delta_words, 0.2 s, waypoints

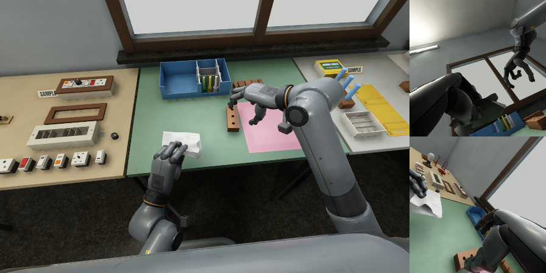R 118 432 387, -22 95 21, -69 -30 66, 64, tips 17 6 123, 27 86 124, 6 87 124, -13 40 67. L -66 473 279, 35 26 90, 1 96 -28, 0, tips 17 -35 123, 24 -51 124, 6 -51 124, -13 -41 62. Base. Camera 1362, 0 82 57, 100 0 0

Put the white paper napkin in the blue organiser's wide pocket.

R away 1t500500500i500499500r500500500 L left 20 up 28 away 44 tipaway 0 open 1t500497499i500502499m500501499r500500501 B500500500
